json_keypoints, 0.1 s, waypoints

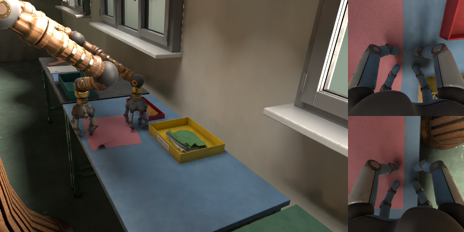R 414 237 18, 1 0 -100, -65 76 -1, 60, tips 0 -39 179, 40 0 179, 0 40 179, -40 0 179. L 724 212 19, 0 0 -100, 77 64 0, 60, tips 0 40 178, 40 0 179, 0 -39 179, -40 0 179. Base. Camera 104 -1315 808, 46 79 -40, 88 -48 6
{"right": {"points": [413.6, 237.1, 138.4, 440.1, 206.3, 18.6, 388.4, 267.1, 18.2], "thumb": [0.0, -39.5, 178.9], "index": [39.6, -0.1, 178.9], "middle": [0.1, 39.9, 178.7], "ring": [-39.6, -0.1, 178.7]}, "left": {"points": [724.3, 211.3, 138.8, 754.5, 237.0, 18.7, 693.1, 186.1, 18.8], "thumb": [0.0, 40.3, 178.4], "index": [40.0, -0.1, 178.7], "middle": [-0.3, -39.1, 178.7], "ring": [-39.8, 0.2, 179.0]}, "base": [0.0, 0.0, 0.000]}

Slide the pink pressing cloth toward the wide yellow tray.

{"right": {"points": [413.6, 237.2, 135.5, 440.5, 206.6, 15.7, 388.0, 267.2, 15.3], "thumb": [0.0, -40.0, 179.2], "index": [39.8, -0.2, 179.0], "middle": [0.1, 39.7, 179.2], "ring": [-40.2, 0.3, 178.4]}, "left": {"points": [724.5, 211.3, 137.5, 754.8, 237.2, 17.5, 693.2, 186.2, 17.5], "thumb": [0.0, 40.4, 178.4], "index": [40.6, -0.2, 178.9], "middle": [0.1, -39.7, 179.1], "ring": [-39.9, 0.2, 179.0]}, "base": [0.2, 0.4, 0.000]}
